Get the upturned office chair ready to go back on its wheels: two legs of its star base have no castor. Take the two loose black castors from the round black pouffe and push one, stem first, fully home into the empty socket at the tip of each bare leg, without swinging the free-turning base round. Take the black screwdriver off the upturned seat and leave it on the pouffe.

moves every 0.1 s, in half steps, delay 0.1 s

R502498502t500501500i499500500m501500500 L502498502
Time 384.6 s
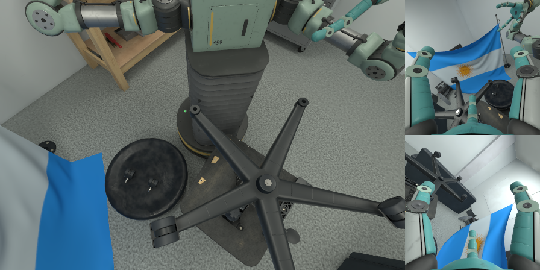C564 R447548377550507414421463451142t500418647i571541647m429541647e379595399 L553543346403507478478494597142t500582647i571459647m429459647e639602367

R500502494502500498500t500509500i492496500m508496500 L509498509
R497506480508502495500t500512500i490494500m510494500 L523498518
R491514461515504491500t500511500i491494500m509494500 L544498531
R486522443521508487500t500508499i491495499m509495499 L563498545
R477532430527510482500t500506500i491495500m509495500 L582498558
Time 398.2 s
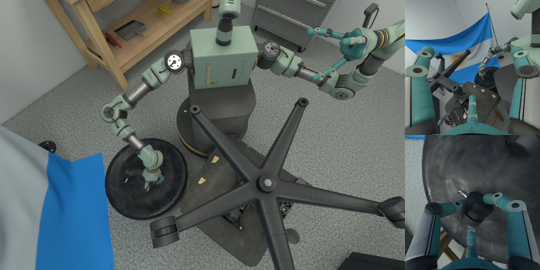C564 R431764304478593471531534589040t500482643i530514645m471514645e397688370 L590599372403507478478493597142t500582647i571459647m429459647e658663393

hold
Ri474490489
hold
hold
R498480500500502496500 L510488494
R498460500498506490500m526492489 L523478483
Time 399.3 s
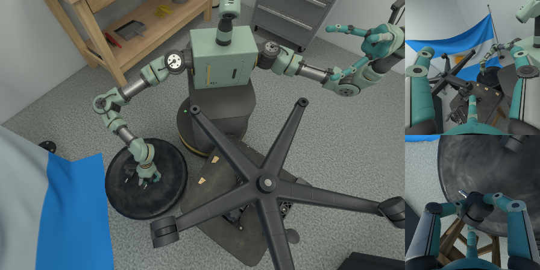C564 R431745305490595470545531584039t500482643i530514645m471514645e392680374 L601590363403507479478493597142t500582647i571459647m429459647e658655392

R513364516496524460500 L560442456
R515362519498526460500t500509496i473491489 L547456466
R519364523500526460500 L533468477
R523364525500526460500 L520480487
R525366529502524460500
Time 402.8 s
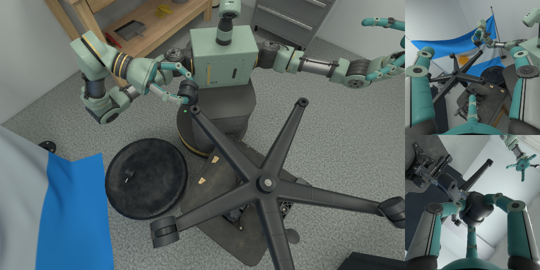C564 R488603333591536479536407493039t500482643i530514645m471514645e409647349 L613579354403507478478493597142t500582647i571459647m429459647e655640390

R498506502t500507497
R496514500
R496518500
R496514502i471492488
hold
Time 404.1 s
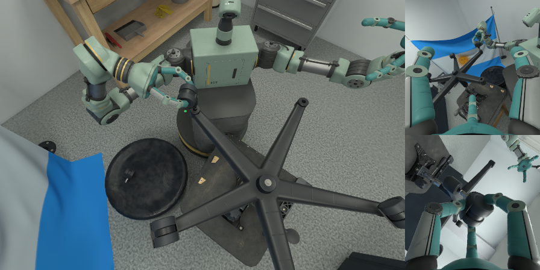C564 R488607333591536479536407493040t500482643i530514645m471514645e408650350 L613579354403507478478493597142t500582647i571459647m429459647e655640390

R500510502t500506498m528493489
R498510502
R498510502
R498510502
R500510500i471492487
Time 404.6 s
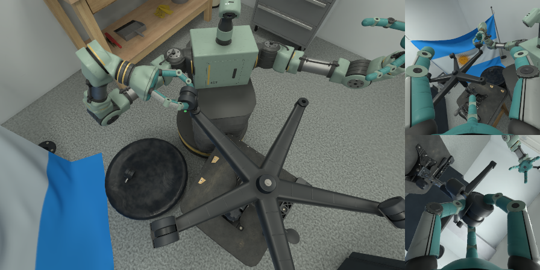C564 R488609333591536479536407493040t500482644i530514645m471514645e407652350 L613579354403507478478493597142t500582647i571459647m429459647e655640390

R502512500
R502510500
R502510500
R502510500i471492488m528493488
Ri472493488
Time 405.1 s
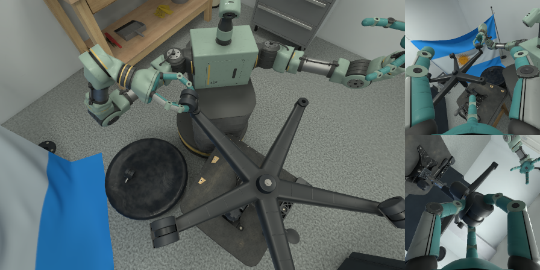C564 R488612332591536479536407493040t500482644i530514645m471514645e407654350 L613579354403507478478493597142t500582647i571459647m429459647e655640390

R500498502
R500496500
hold
hold
hold
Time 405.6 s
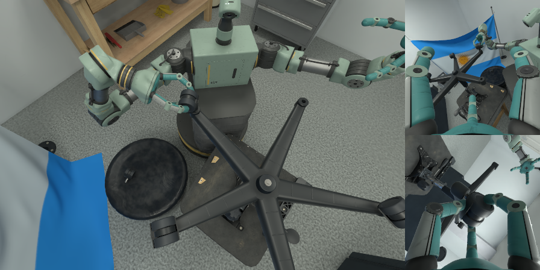C564 R488612332591536479536407493040t500482643i530515645m471514645e407655351 L613580354403507478478493597142t500582647i571459647m429459647e655640390

hold
R504500498502500506500
R504504496502500512500t500514493i461486478m537487480
R506508496505500514500t500517491i458484475m540485476
R506512496503502514500i458483474m541485476
R506516494502502512500
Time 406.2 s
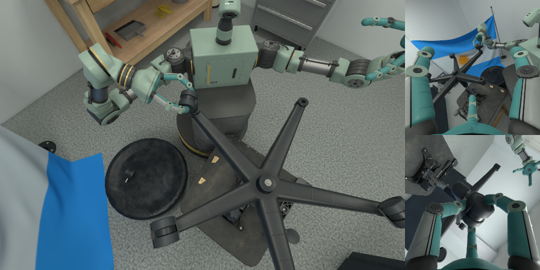C564 R488613332589541480540409492038t500483643i529515645m471514645e407652350 L613579355403507478478494597142t500582647i571459647m429459647e655640390

R506518494502502510500i460484477m541485476
R506518494502500508500
Rt500518488i462480478m536480478
Rt500517489
hold
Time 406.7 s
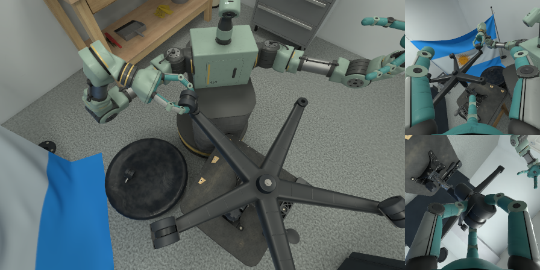C564 R488614332587545480544411492037t500486642i530516645m472517645e407650351 L613579355403507478478494597142t500582647i571459647m429459647e655640390

Rt500514491i461484479
Rm536482479
R506508498
R504502498
R504498500
R502492502
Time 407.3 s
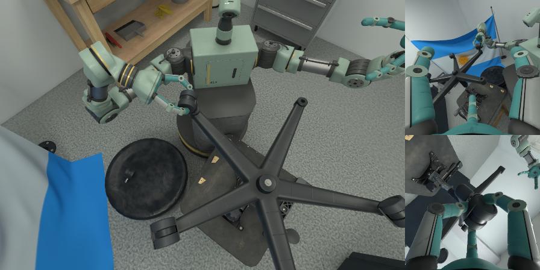C564 R488614332587546480545411492035t500488640i530512644m472514644e407650351 L613579355403507478478493597142t500582647i571459647m429459647e655640390

R500488504i461486479
R500488504
Ri461488480m537485479
hold
hold
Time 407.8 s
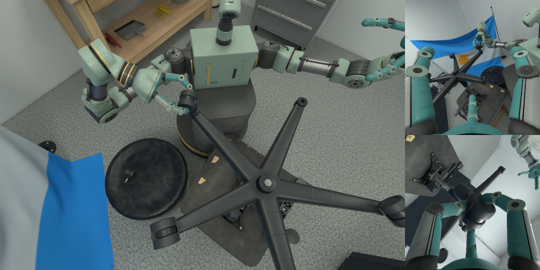C564 R488613332586547480546412491035t500485642i530510644m472512644e407648350 L613579354403507478478493597142t500582647i571459647m429459647e655640390

R498498504t500509495i480492492m521492492
R498502504t500501500i499500500m501500500
Rt500499500i501501500m499501500
R498500504t500498500i502501500m498501500
R486488505t500496500i502501500m498501500
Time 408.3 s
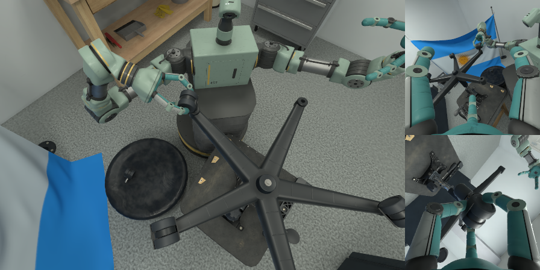C564 R488613332586546480546411491039t500484642i532511645m470513645e407649351 L613579355403507478478493597142t500582647i571459647m429459647e655639390

R470474509t500485502i506505500m494505500
R448462512500500502500t500474504i513512501m486512501
R429462517496500504500t500476503i511512501m489510501
R407472516492498510500t500483502i506508501m494506501
R391488516487496517500t500492501i500503501
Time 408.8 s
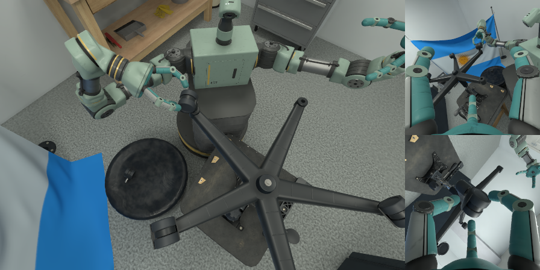C564 R479608334586548480547412492076t500458646i543522646m458523646e402644356 L613579354403507478478493597142t500582647i571459647m429459647e655640390

R388522508481492523500
R398554502475490529500m501501500
R420584491473488533500t500499500
R435600486473486537500
R449612484475484537500
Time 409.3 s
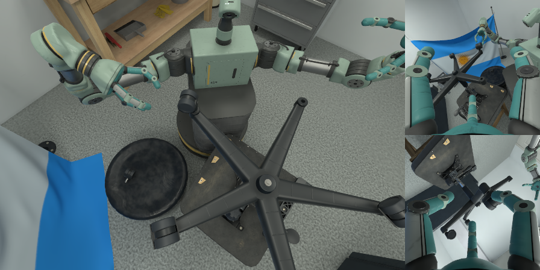C564 R458615335578558477561421506080t500453647i542523647m458524646e392644369 L613579354403507478478493597142t500582647i571459647m429459647e655640390

R453616484475484537500
R453616486475484537500
R451614488477482539500i500501500
R448612492479482539500
R446612492479480539500
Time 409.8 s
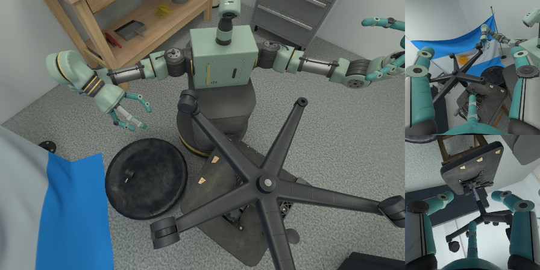C564 R447640331563573473577443528080t500452646i542524647m458524646e384651383 L613579354403507478478493597142t500582647i571459647m429459647e655640390

R442612494481480537500
R438610496481478539500
R436610498483478539500
R436608500485478539500
R438608502487478539500
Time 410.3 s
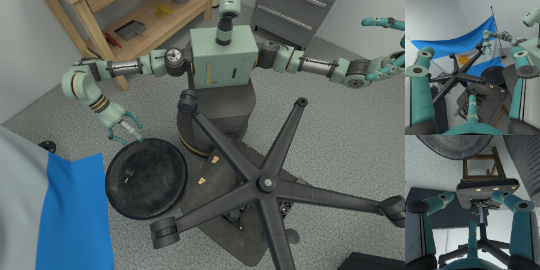C564 R433668329543585470584474548080t500452646i542524647m458524646e379651402 L613579354403507478478493597142t500582647i571459647m429459647e655640390

R438608502489476538500
R442608502489476538500
R444610500491476538500
R450610502491474538500
R452610502493474538500
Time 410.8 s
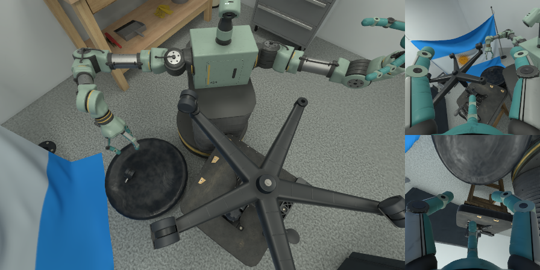C564 R420690329525592470578499563080t500452646i542524647m458524646e378648410 L613579354403507478478493597142t500582647i571459647m429459647e655640390

R456610502495474538500
R460612502497474538500
R462616499499474538500
R466618499499474538500
R466622495501474538500
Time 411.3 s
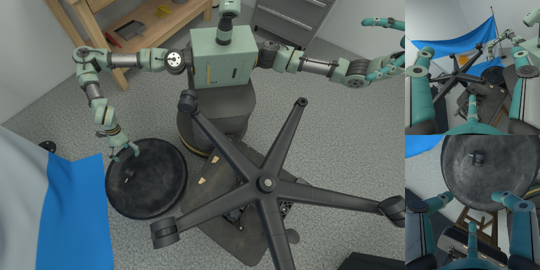C564 R410715329505595470561521576080t500452646i542524647m458524646e378649409 L613579354403507478478493597142t500582647i571459647m429459647e655640390

R466622491501476536500
R467620485503478532500
R471614481503482528500
R477600481503486522500
R481584483503488518500
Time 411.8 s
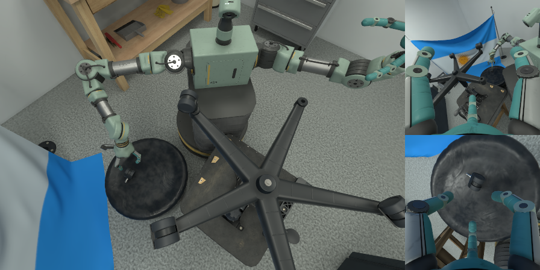C564 R402741326486595471540532586080t500452646i542524647m458524646e379658400 L613579354403507478478493597142t500582647i571459647m429459647e655640390

R485560485500492512500
R490542488500494508500
R496522494500498504500
R498508498
hold
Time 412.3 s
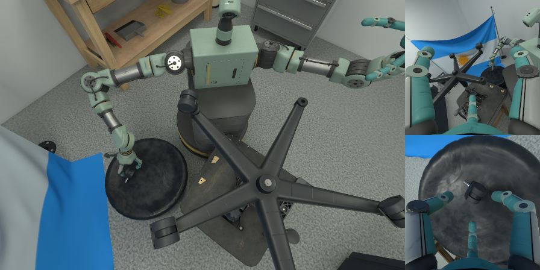C564 R399755323479594472531534589080t500452646i542524647m458524646e381666393 L613579354403507478478493597142t500582647i571459647m429459647e655640390

hold
R498508496
R494518492
R489536486
R487544484500500502500t500504500i496498500m504498500e511524476
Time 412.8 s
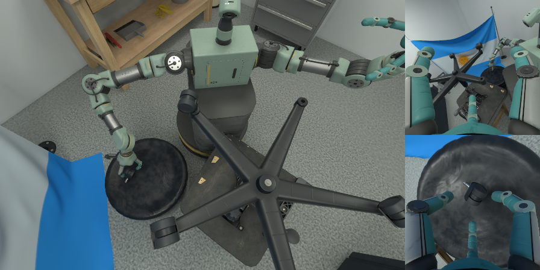C564 R398757322479594472531534589080t500452646i542524647m458524646e381667393 L613579354403507478478493597142t500582647i571459647m429459647e655640390

R487552482t500505499i493496499m507496499
R487550482t500503500i497498500m503498500
R487546484t500505500i496497500m504497500
R490538490i496498501m504498501
R492530492t500505500i496498500
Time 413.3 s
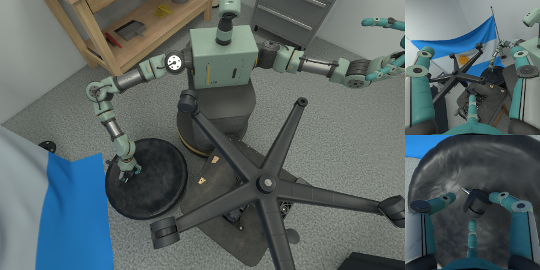C564 R396768318478594472531534589069t500458646i537521647m463521646e384673388 L613579354403507478478493597142t500582647i571459647m429459647e655640390

R494522494t500502500i496498499m503498500
R498514496t500510498i487492496m512493496
Rt500503500i495497499m505497499
Rt500510498i487493497m513493497
Rt500501501i501502501m499502501
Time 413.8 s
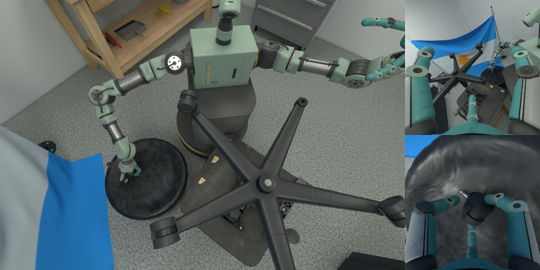C564 R395773317478593472531534589054t500466646i531516646m469517646e385676386 L613579354403507478478493597142t500582647i571459647m429459647e655640390

Rt500509501
Rt500509502
Rt500510500
Rt500503500i498500500m502500500
Rt500501498i491496498m509496498
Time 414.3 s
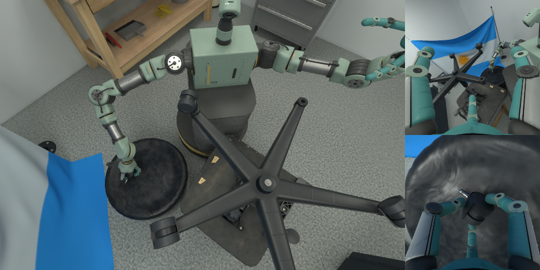C564 R395773317478593472531534589048t500477647i532517646m468518646e385676386 L613579354403507478478493597142t500582647i571459647m429459647e655640390

Rt500507495i482491494m518490494
Rt500515492i474486489m526486489
Rt500514493i474487489m526487489
Rt500511495i474489489
hold
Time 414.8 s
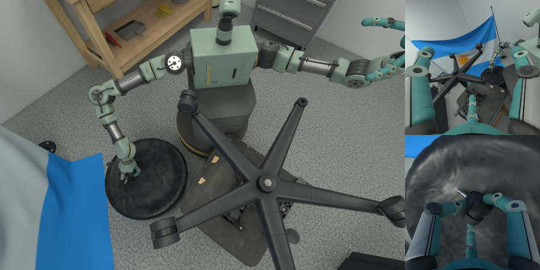C564 R395773317478593472531534589039t500482643i530513646m470513646e385676386 L613579354403507478478493597142t500582647i571459647m429459647e655640390

Rt500509496m526490489
R500494500
R500482500
R500468500
R500448502
R500440502
R500440502
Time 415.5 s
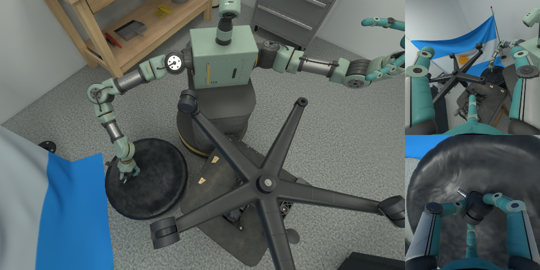C564 R395769317478593472531534589039t500482643i530513646m471513646e384674387 L613579354403507478478493597142t500582647i571459647m429459647e655640390

R500452500i473490488m526491489
R500472502
R500486502
hold
hold
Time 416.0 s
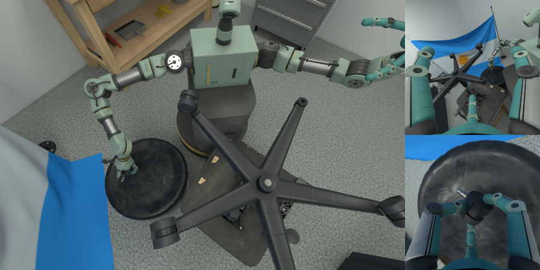C564 R395760317478593472531534589039t500482643i530514646m471513646e383670390 L613579354403507478478493597142t500582647i571459647m429459647e655640390

Rm527492489
R500494500500498500500
R500484498500494500500
R500466494498488502500
R504444492498480504500
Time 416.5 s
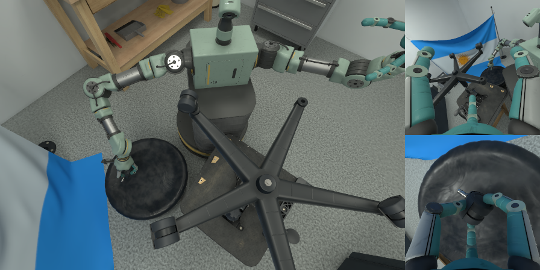C564 R395759317479593471529534589039t500483643i530514646m471514646e383669390 L612579354403507478478493597142t500582647i571459647m429459647e655640390

R506424490498472506500
R512402488498464508500
R517384485496458510500
R523370483494456510500
R527364485494454510500t500508497i472491488m527492489
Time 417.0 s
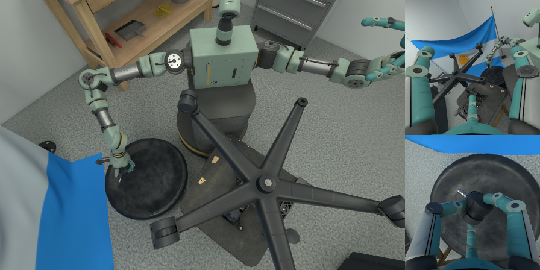C564 R398738313482591464502537593039t500483643i530514646m471514646e380661395 L612579354403507478478493597142t500582647i571459647m429459647e655640390

R529364485494456510500
R532364487492456512500
R534364487490456512500
R536364487488456512500
R536364489488458510500
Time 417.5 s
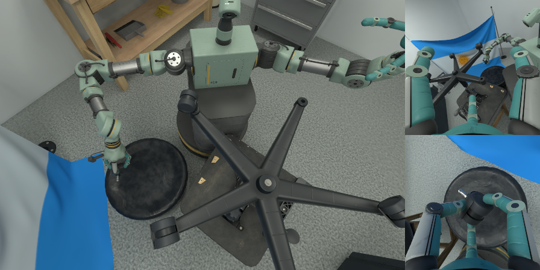C564 R404712310487588455472540587039t500483643i530514646m471514646e379656399 L613579354403507478478493597142t500582647i571459647m429459647e655640390

R538366489486460511500
R538366489486460513500
R540366488485460515500m528493488
R542366488485460515500
R542366490483462515500i471492487
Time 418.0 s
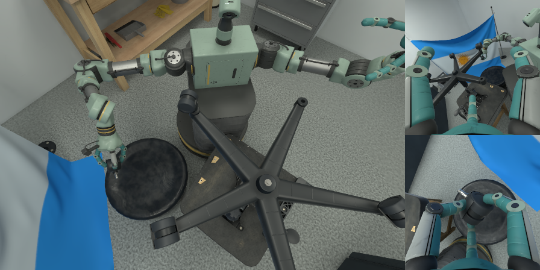C564 R412683307494582443443544570039t500483643i530514646m471514646e379654398 L613579354403507478478493597142t500582647i571459647m429459647e655640390

R542366490483464515500
R544366492483464515500t500507496e518490443 Le500500500
R546368492483464517500t500507497i471492488
R548368494481464519500
R552370498479466519500
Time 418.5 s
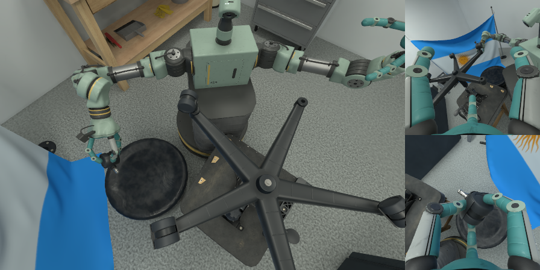C564 R423652304503573432420543542039t500483643i530514646m471514646e383651385 L613579354403507478478493597142t500582647i571459647m429459647e655639390

R554370502477466519500
R558372506477466521500t500506497
R560374510477466523500i471492487
R565378514475468523500
R569380519475468523500
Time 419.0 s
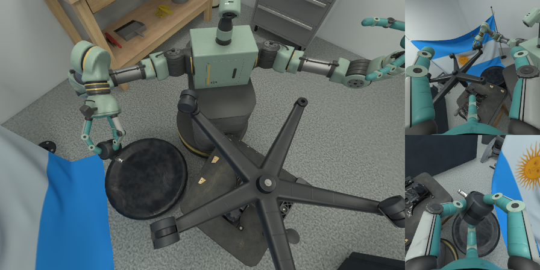C564 R434627305511563423408535517039t500483643i530514646m471514646e389644375 L613579354403507478478493597142t500582647i571459647m429459647e655640390

R575386525473468525500
R579388531473470527500
R583396537473472527500
R588400543475474527500
R594408548475474529500
